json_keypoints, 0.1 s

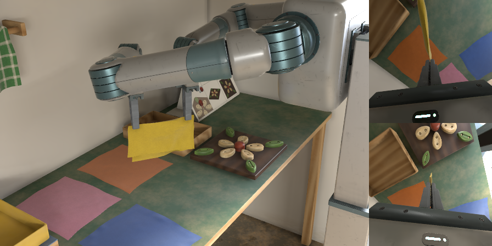R 519 -10 214, 0 0 -100, -81 59 0, 3. L 635 150 215, -1 0 -100, -81 59 1, 3. Base. Camera -330 1215 890, 52 -74 -43, -82 -57 -2
{"right": {"points": [519.2, -10.0, 334.3, 528.4, -16.7, 214.3, 510.0, -3.2, 214.3]}, "left": {"points": [635.7, 149.7, 334.5, 625.7, 156.5, 214.6, 644.0, 143.1, 214.5]}, "base": [0.0, 0.0, 0.000]}

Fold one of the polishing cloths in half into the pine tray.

{"right": {"points": [545.9, -15.8, 334.3, 554.9, -24.8, 214.3, 536.7, -6.8, 214.3]}, "left": {"points": [684.4, 124.9, 335.3, 675.7, 133.9, 215.3, 693.3, 116.4, 215.3]}, "base": [-0.1, 0.0, 0.000]}
